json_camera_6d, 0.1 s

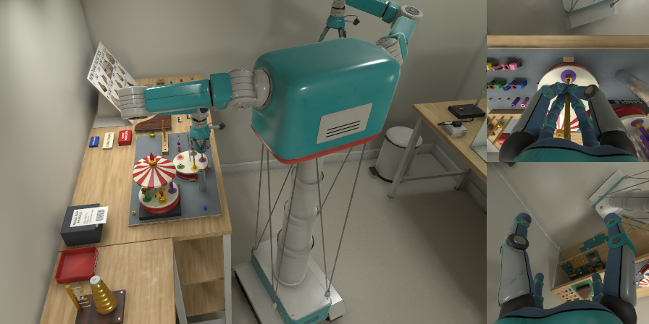R 405 -545 1615, -2 76 65, -91 26 -33, 126, tips 0 -73 123, 72 0 123, 0 72 123, -72 0 123. L -170 -50 1437, -2 76 65, 82 39 -43, 1, tips 0 7 123, 7 0 124, 0 -7 123, -7 0 124. Base. Camera 1010, 2 -76 -65
{"right": {"position": [0.405, -0.545, 1.615], "rotation": [0.422, 0.593, -0.686, -0.907, 0.262, -0.331], "gripper": 0.126, "thumb": [0.000, -0.073, 0.123], "index": [0.072, 0.000, 0.123], "middle": [0.000, 0.072, 0.123], "ring": [-0.072, 0.000, 0.123]}, "left": {"position": [-0.170, -0.050, 1.437], "rotation": [0.575, -0.525, 0.628, 0.818, 0.386, -0.427], "gripper": 0.001, "thumb": [0.000, 0.007, 0.123], "index": [0.007, 0.000, 0.124], "middle": [0.000, -0.007, 0.123], "ring": [-0.007, 0.000, 0.124]}, "base": [0.000, 0.000, 0.000]}

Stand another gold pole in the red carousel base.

{"right": {"position": [0.405, -0.545, 1.615], "rotation": [0.422, 0.593, -0.686, -0.907, 0.262, -0.331], "gripper": 0.126, "thumb": [0.000, -0.073, 0.123], "index": [0.072, 0.000, 0.123], "middle": [0.000, 0.072, 0.123], "ring": [-0.072, 0.000, 0.123]}, "left": {"position": [-0.171, -0.047, 1.439], "rotation": [0.575, -0.524, 0.628, 0.818, 0.385, -0.427], "gripper": 0.000, "thumb": [0.000, -0.001, 0.119], "index": [-0.007, 0.002, 0.116], "middle": [0.000, 0.005, 0.116], "ring": [0.007, 0.002, 0.116]}, "base": [0.000, 0.000, 0.000]}
